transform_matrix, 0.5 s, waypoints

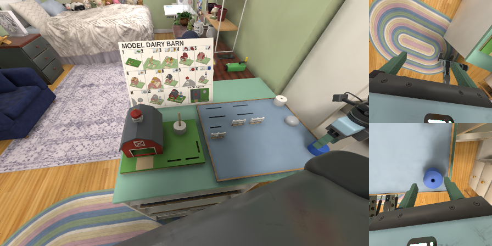R 281 -577 74, 0 0 -100, -1 -100 0, 64. L 403 397 205, 0 0 -100, 0 -100 0, 110. Base. Head -18 50. Camera 197 -24 478, 61 -20 -77, -31 -95 0
right matrix: 1.000 -0.010 0.000 0.281 -0.010 -1.000 0.004 -0.577 0.000 -0.004 -1.000 0.074; gripper: 0.064
left matrix: 1.000 0.001 0.000 0.403 0.001 -1.000 -0.002 0.397 0.000 0.002 -1.000 0.205; gripper: 0.110
base: 0.000 0.000 0.000
head: -0.314 0.872

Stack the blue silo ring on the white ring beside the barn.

right matrix: 1.000 -0.011 -0.001 0.278 -0.011 -1.000 -0.001 -0.584 -0.001 0.001 -1.000 0.066
left matrix: 1.000 0.001 -0.001 0.403 0.001 -1.000 -0.002 0.397 -0.001 0.002 -1.000 0.205
